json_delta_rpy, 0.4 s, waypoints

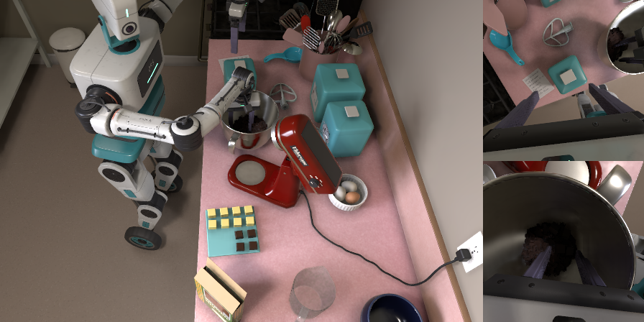R 465 18 68, 0 0 -100, -95 -32 0, 62. L 390 288 268, 0 0 -100, 0 -100 0, 128. Base. Camera 634 -901 1186, -10 56 -82, 98 22 3

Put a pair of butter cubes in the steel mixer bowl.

{"right": {"position": {"x": 0.6, "y": -0.8, "z": 29.0}, "grip": 0.61}, "left": {"position": {"x": -0.3, "y": -0.1, "z": -0.2}}}
